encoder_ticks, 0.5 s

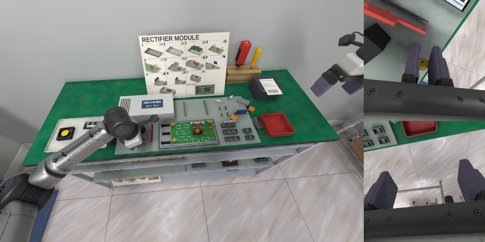R joints 102 68 -82 87 94 -109 20, 507 -495 282, 0 0 -100, 0 -100 0, 94. L joints 55 36 -59 109 68 -97 168, 493 141 48, 5 -16 -99, -96 -27 0, 16. Torso joints 280. Camera 230 -6 587, 55 -5 -84, -9 -100 0
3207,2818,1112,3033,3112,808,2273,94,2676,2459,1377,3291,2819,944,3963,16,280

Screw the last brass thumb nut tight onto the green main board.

3207,2818,1112,3033,3112,808,2272,94,2448,2556,1569,3335,2982,1367,3747,0,280
